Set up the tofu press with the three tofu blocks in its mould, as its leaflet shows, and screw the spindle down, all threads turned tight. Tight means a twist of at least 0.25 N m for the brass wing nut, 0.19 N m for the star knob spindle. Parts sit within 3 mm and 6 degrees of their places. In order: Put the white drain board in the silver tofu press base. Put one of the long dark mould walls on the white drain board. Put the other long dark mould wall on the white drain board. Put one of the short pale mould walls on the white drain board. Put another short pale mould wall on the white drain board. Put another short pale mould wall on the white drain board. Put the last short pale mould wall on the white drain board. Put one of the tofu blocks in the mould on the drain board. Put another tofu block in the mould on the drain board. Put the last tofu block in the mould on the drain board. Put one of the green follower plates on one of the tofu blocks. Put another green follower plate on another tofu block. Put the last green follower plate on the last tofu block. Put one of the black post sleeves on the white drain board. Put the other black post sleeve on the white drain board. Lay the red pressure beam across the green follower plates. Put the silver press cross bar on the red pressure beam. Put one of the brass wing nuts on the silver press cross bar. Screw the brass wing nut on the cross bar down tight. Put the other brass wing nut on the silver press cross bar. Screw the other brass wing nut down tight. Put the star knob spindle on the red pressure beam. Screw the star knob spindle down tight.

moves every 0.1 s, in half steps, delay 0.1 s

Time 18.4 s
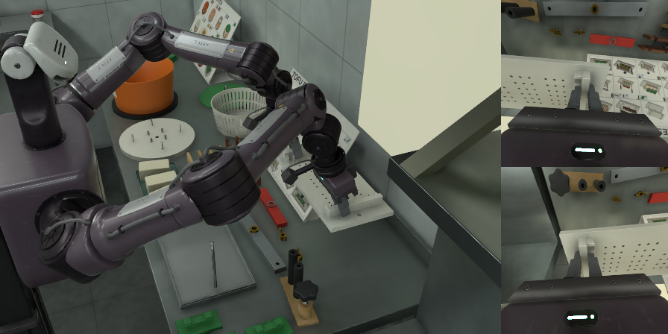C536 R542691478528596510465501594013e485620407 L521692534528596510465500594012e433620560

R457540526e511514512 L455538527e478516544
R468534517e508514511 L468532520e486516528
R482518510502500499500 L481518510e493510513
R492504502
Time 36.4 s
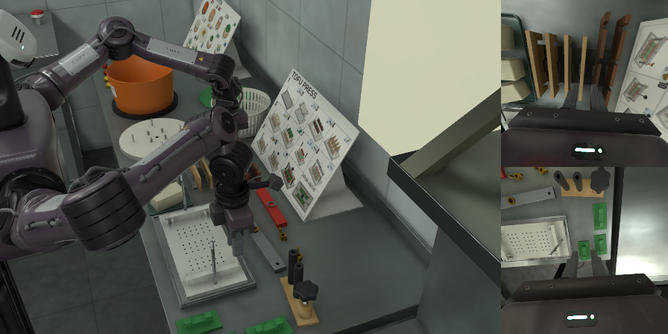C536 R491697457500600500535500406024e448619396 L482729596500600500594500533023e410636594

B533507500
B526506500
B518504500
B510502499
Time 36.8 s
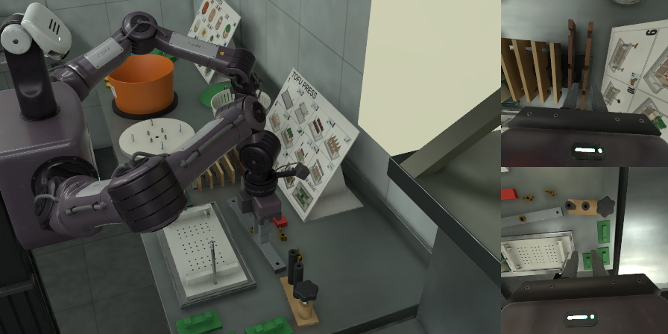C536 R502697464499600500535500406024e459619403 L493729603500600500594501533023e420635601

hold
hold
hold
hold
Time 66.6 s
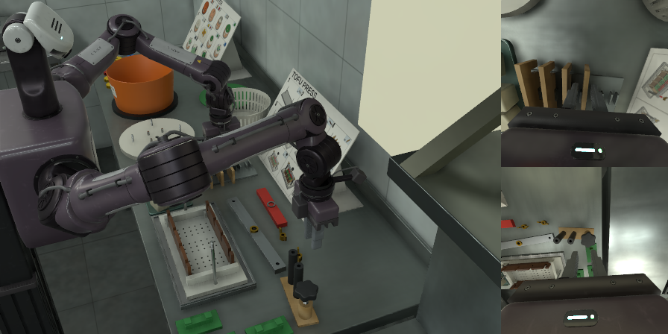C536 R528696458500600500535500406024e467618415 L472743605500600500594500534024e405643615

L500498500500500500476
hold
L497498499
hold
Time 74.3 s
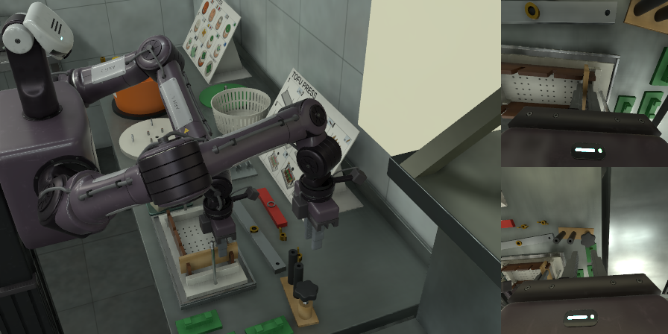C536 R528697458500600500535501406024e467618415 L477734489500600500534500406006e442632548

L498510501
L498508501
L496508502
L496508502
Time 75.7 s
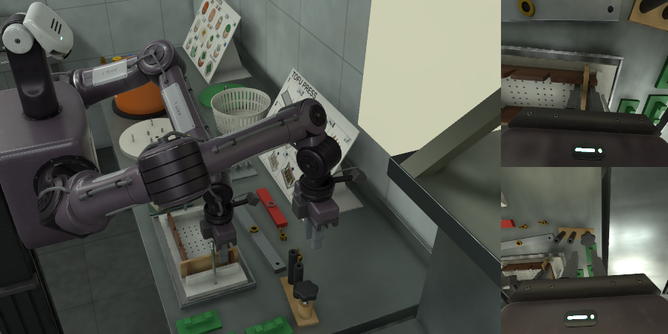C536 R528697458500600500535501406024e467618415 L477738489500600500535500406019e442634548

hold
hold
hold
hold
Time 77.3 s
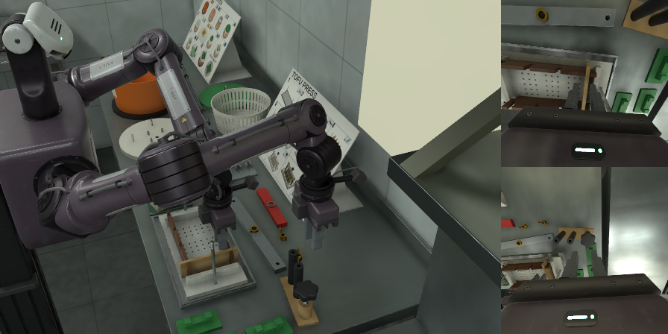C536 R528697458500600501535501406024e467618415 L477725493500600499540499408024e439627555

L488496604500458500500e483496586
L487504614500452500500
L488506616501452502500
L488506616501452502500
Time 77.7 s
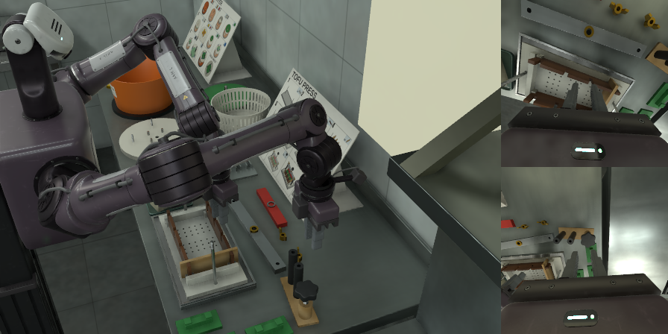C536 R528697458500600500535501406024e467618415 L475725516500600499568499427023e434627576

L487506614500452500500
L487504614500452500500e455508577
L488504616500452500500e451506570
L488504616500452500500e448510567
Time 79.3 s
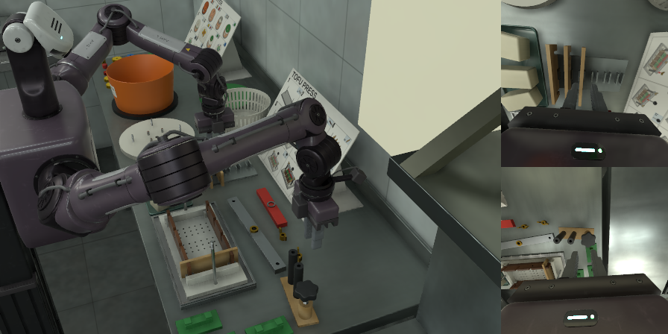C536 R528697458500600500535500406024e467618415 L469729595501600500595500532023e400635615

R497494499 L497496499500498500500
R497486499e502484508 L497486499e507488496
R497474499e502472508 L497472499500500500500e509474495
R496462500e505464509 L497462499e507464496
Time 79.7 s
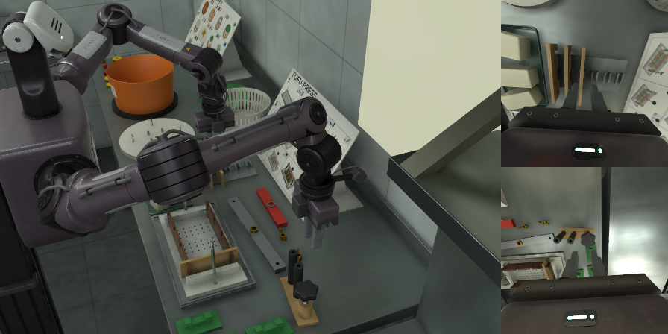C536 R528694458500600500535500406024e467614415 L469727595500600500594500533023e400632615

R496452500e503460510 L497454499e505460497
R498448501e503458510 L497448499e505458497
R497456499e505460509 L497456499e507460496
R497460499e504460507 L497460499e508462498
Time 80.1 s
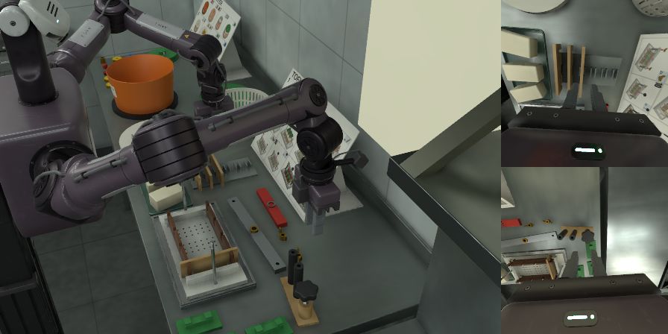C536 R528684458500600500535501406024e466605415 L469716595500600500594500533023e400622615

R497458499e504460507 L497458499e508462498
R497456499e504460507 L498456501e507460496
R497460499e504462507 L497460499e507462496
R497460499e505462509 L497462499e508464498
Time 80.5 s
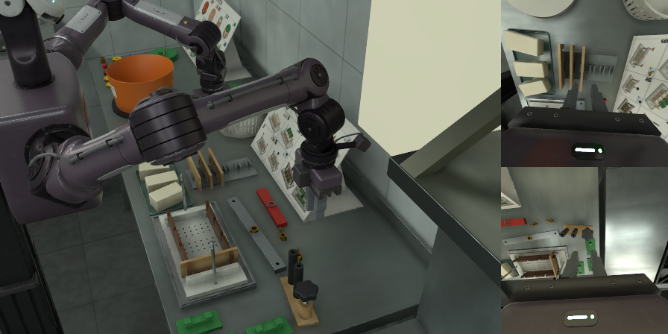C536 R528675458500600500535501406024e466596415 L469707595500600500594500533023e400614615

R497460499e504462507 L497460499e508462498
R497462499e506462506 L497460499e510462497
R497458499e504460507 L497458499e510460497
R497456499e505458509 L497456499e507458496
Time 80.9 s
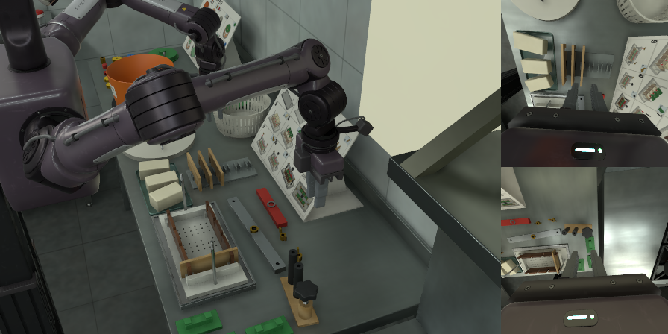C536 R528666458500600500535500406024e466587415 L469699595500600500594500533023e400605615

R496458500e504460507 L497458499e507460496
R496462500e506464506 L497464499e510464497
R497470499e507466505 L498472501e512466496
R497484499e507478505 L498482501e510478497
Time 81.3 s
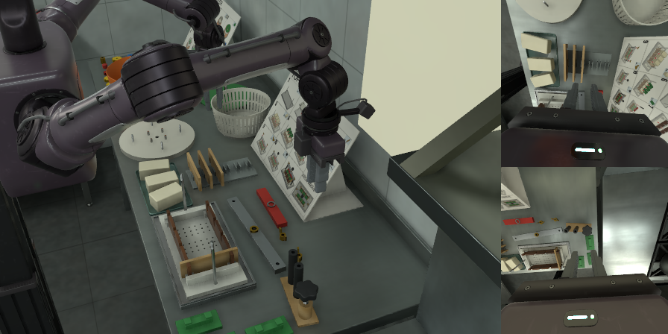C536 R528657458500600500535500406024e466578415 L469690595500600500594500533023e400596615

L497494499
hold
hold
hold
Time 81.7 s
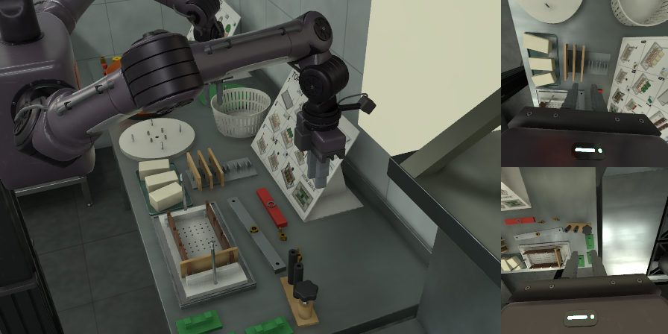C536 R528657458500600500535501406024e467578415 L469689595500600500594500533023e400595615

hold
L495526498
R497498499 L495556498
L496584500
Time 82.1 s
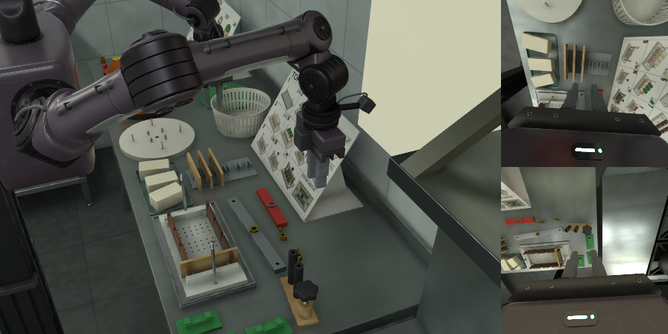C536 R528656458500600500535501406024e467578415 L468695595500600500594500533023e402598616

L496602497e526556502
L494610497e526568502
L492608498e528560496
L492598498e526550493
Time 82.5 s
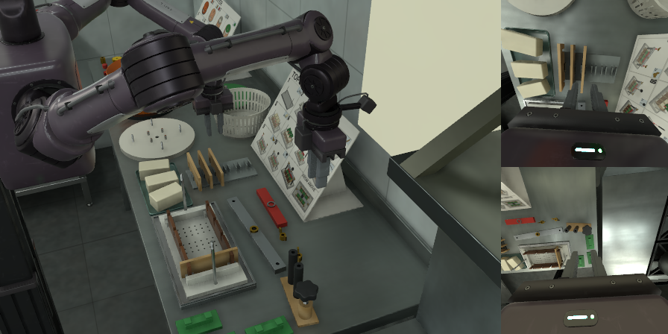C536 R528656458500600500535500406024e467577415 L468719595500600500594500533023e407611616

L495582498e519556494
L497556499e513548495
L497534499
L497514499
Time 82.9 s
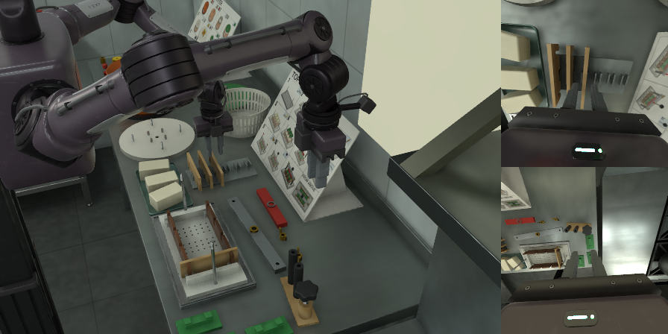C536 R528657458500600500535500406024e467578415 L467733594500600500594500533023e409620615

hold
hold
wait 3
L499496498
hold
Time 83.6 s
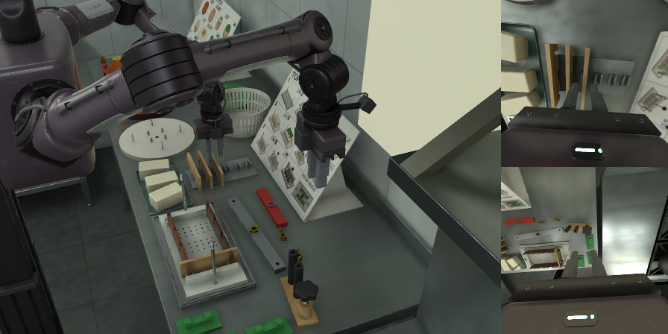C536 R528656458500600500535500406024e467577415 L467734594500600500594500533023e409620615

hold
hold
L497506499
L499512498
L499518498
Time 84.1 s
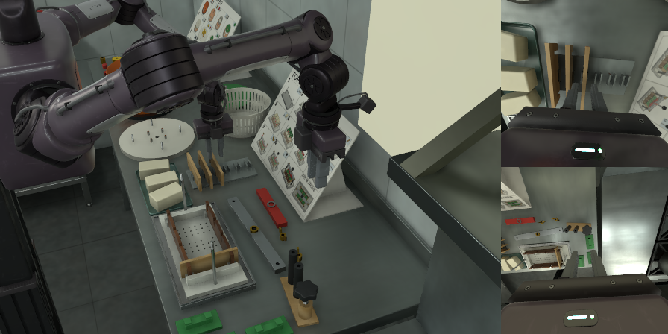C536 R528656458500600500535500406024e467577415 L467734594500600500594500533023e410621614

L499524498
L497526499
L497524499
L497518499
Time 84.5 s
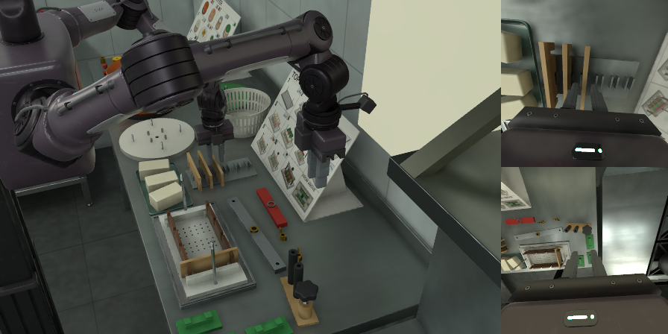C536 R528656458500600500535500406024e467577415 L467740594500600500594500533023e412624613

L497512499
hold
hold
L498498501500500500476
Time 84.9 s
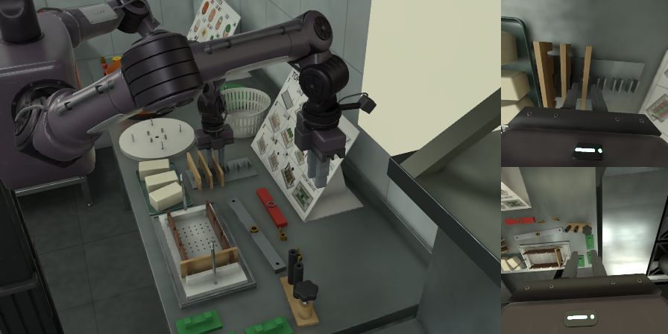C536 R528656458500600500535500406024e467577415 L467742594500600500594500533023e412625613

hold
hold
hold
hold
hold
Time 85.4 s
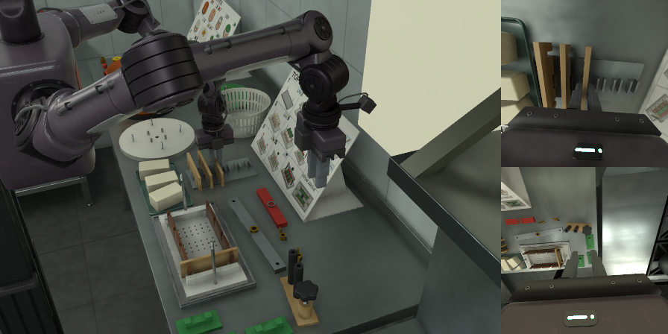C536 R528656458500600500535500406024e467577415 L467742594500600500594500533007e412625613

hold
hold
L497482499
L497464499
L497448495500502500500
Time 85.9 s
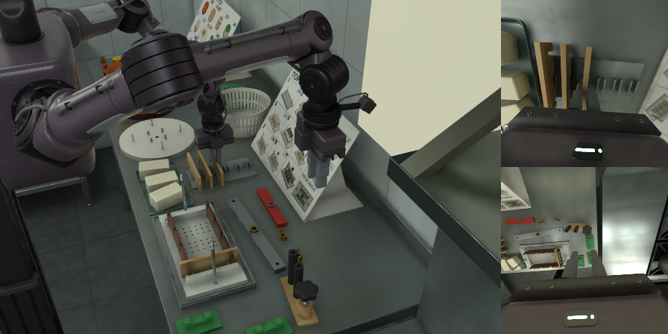C536 R528657458500600500535500406024e467577415 L467740594500600500594500533006e411623614

L497438486500506500500
L498430467500514500500e502460499
L497432449500524500500
L496444429500534500500
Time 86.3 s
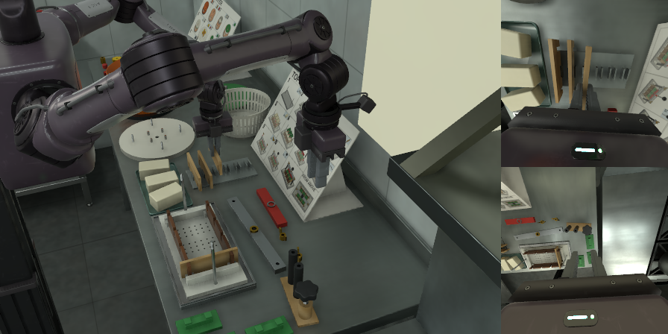C536 R528656458500600500535500406024e467577415 L467726589501600500597499525006e409615615

L495458412500542500500
L494478401500548500500
L495492394500550500500e555492459
L494498392500550500500e563494448
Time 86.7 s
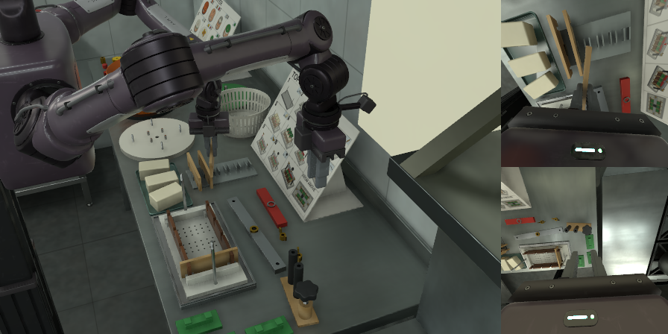C536 R528656458500600500535500406024e467578415 L466719569501600500600499492006e418612609

L494498392500552500500e561498444
L494498392500552500500e559500441
L492498393500552500500e559502432
L492498393500550500500e556502427
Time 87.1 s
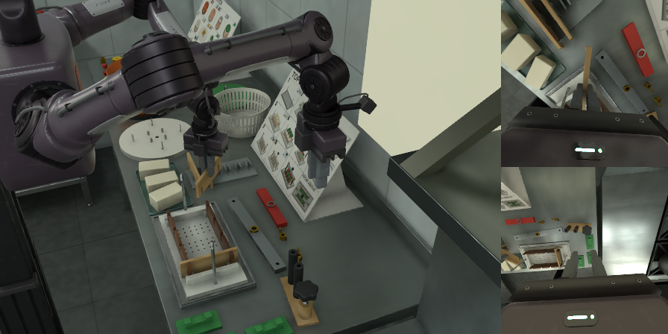C536 R528656458500600500535500406024e467578415 L465719544500600500588500453006e431611595

L492500393498550501500e551504422
L495500394497552499500e545502419
L495498394499552498500
L493498399499548498500
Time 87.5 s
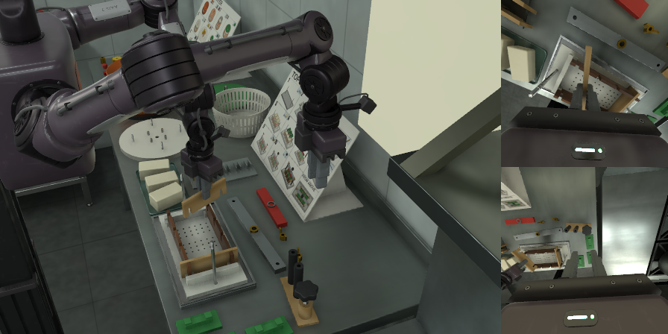C536 R528657458500600500535501406024e467578415 L464719520500600500563500422006e441611577

L493500408500544500500
L494504430500534500500
L497508456499522498500
L497514481
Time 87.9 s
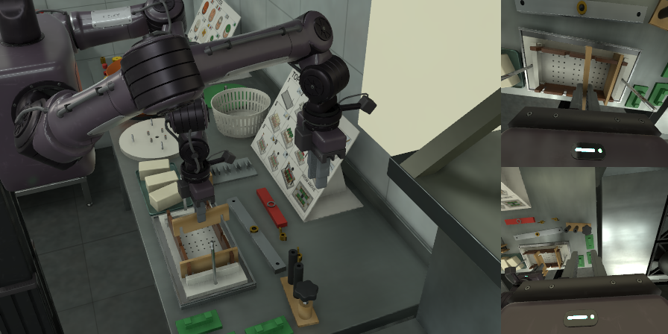C536 R528657458500600501535501406024e467578415 L464720502500600500537500407006e445613562

L496516497498502501500
L496514502
L498512501500500500500
hold
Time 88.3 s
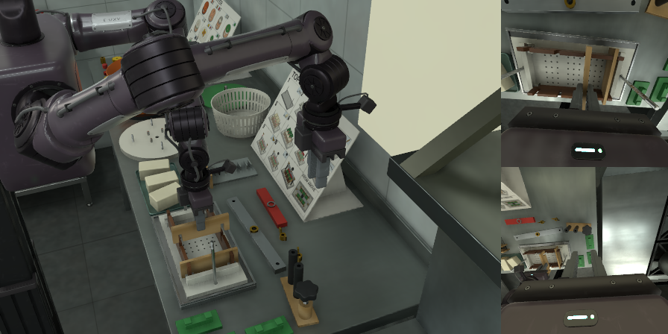C536 R528656458500600500535500406024e467578415 L463723500500600499535500406006e446615561

hold
hold
L496498502
hold
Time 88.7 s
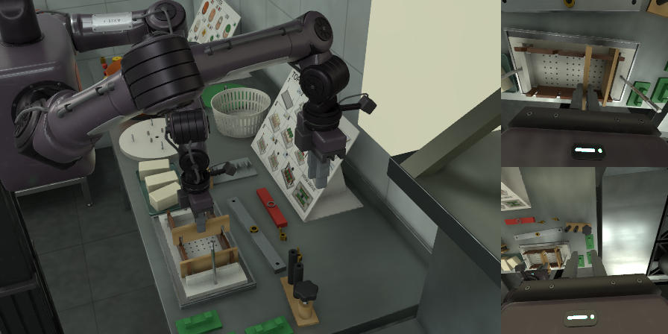C536 R528657458500600500535501406024e467578415 L464724500500600500535500406006e446615561

hold
L496498502
L497500504
hold
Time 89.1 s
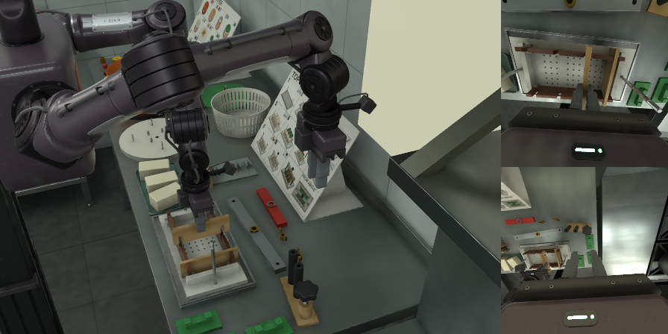C536 R528657458500600500535501406024e467578415 L464724501500600500535500406006e446615561

L496498502
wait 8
L496500500
L496504500
L496506502
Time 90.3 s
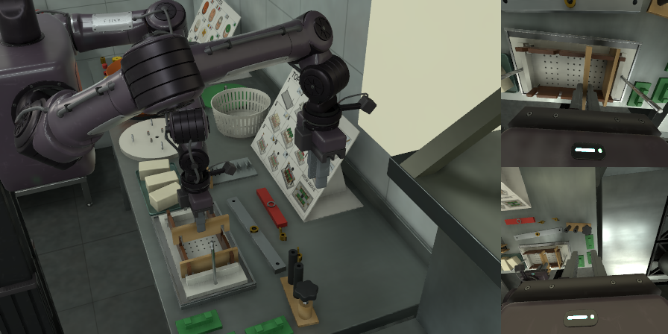C536 R528657458500600500535501406024e467578415 L463724501500600500535500406006e446616561

L498508501
L498510501
L496510502
L496508502
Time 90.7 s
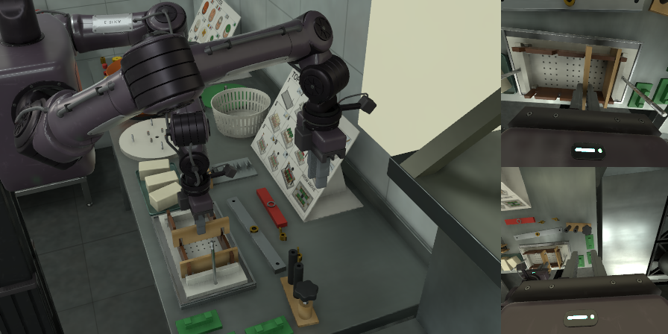C536 R528657458500600500535501406024e467578415 L463726501500600500535500406006e446617561

L496508502
L498508501
L498508501
L496510500
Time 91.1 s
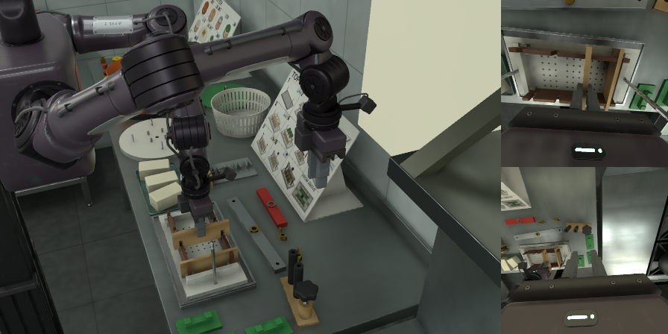C536 R528657458500600500535501406024e467578415 L464729501500600500535500406006e446618560

L496510500
L498508501
L499508503
L496510502
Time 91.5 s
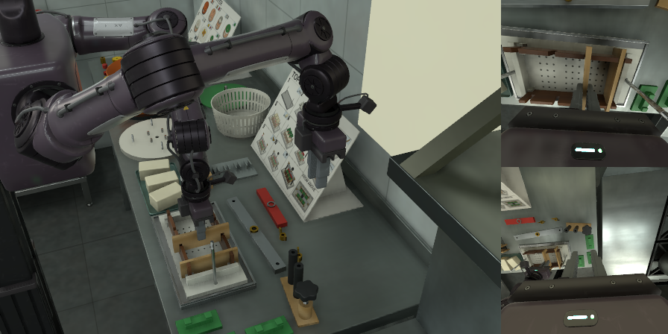C536 R528657458500600500535501406024e467578415 L463731500500600500535500406006e446620560

L496510502
L498508501
L498508501
L496508500
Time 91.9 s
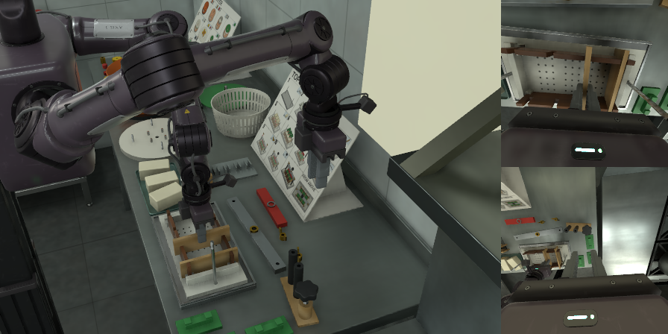C536 R528657458500600500535501406024e467578415 L463733501500600500535500406006e446622559

L496508500
L498510501
L498510501e499514498
L496508502e497520504
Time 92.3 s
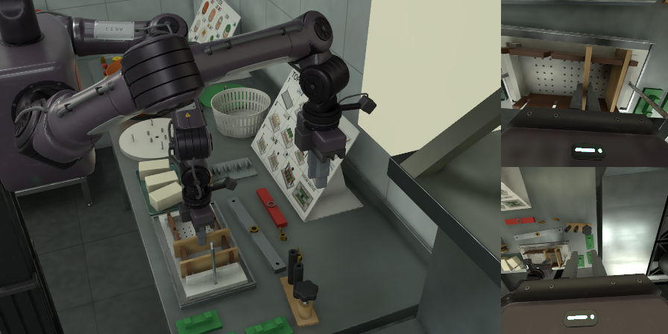C536 R528656458500600500535501406024e467577415 L463736501500600500535500406006e446624559

L496508502e497520504
L498510501e497522504
L498506501e497520504
hold
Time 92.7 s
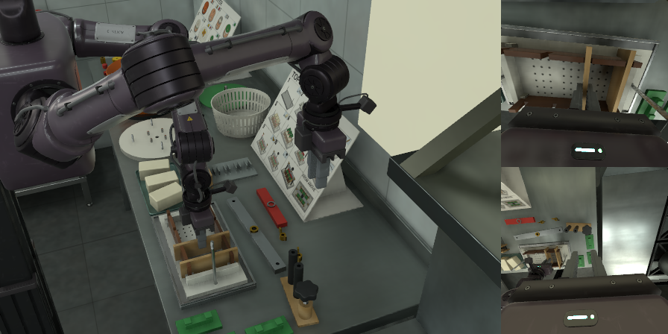C536 R528657458500600500535501406024e467578415 L463738500500600500535500406006e445628560

L496502502
hold
hold
L496498502
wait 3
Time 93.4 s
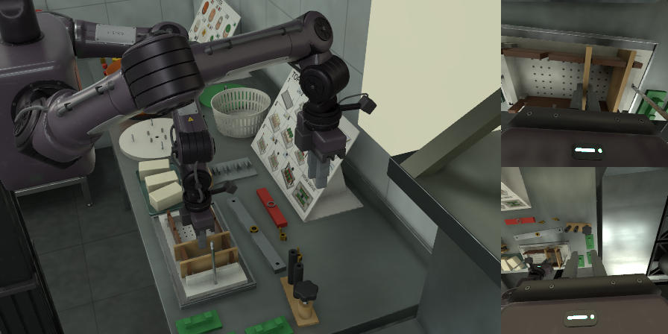C536 R528657458500600500535501406024e467577415 L463738501500600500535500406006e445628560

hold
hold
L498498501500500500513
hold
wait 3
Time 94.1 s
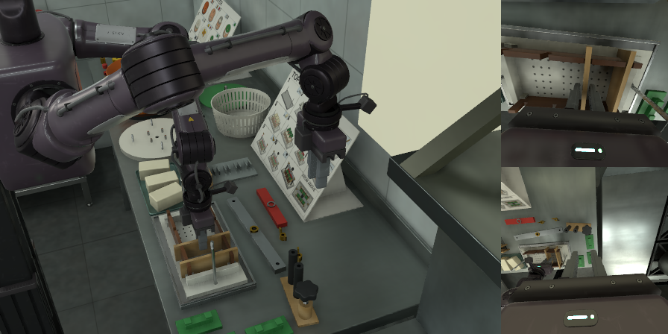C536 R528657458500600500535501406024e467577415 L463738501500600500535500406019e445628560

hold
L496500502
hold
hold
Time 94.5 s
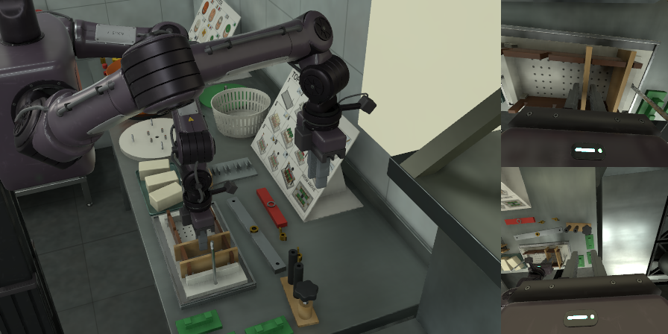C536 R528657458500600500535501406024e467577415 L463738501500600500535500406019e445628560

hold
L496482502
L496464502
L496450502
L497442506500498500504
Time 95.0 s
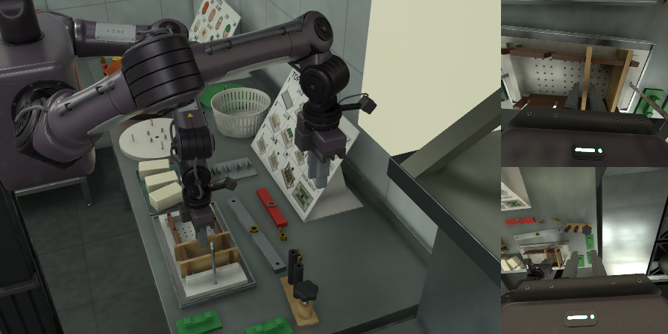C536 R528657458500600500535501406024e467577415 L463733501500600500535500406019e445624562

L497442524500488500500
L495448546500476500500
L493454572500466500500
L492460593500456500500
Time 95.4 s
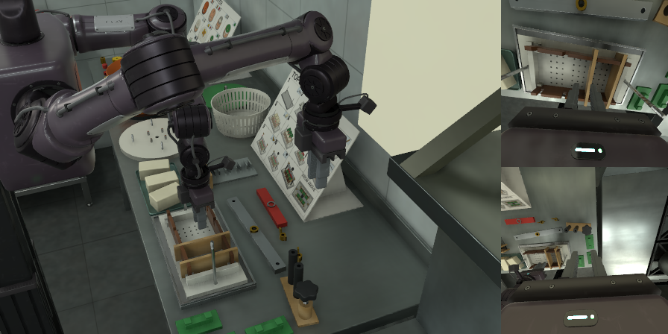C536 R528657458500600501535501406024e467577415 L463721508500600500547500411023e442618574

L492466602500452500500
L490472603501450502500e455480581
L492480602501448502500
L491490605500448500500
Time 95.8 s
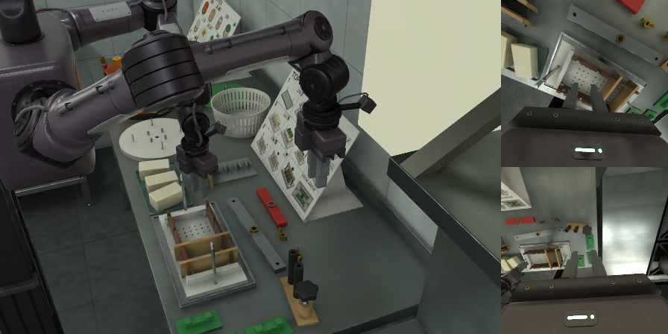C536 R528657458500600500535500406024e467578415 L462714530500600499576500435023e432614594

L490496608502448499500
L490500608503448501500
L492506607500448500500e438502554
L493514604500450500500e438504550
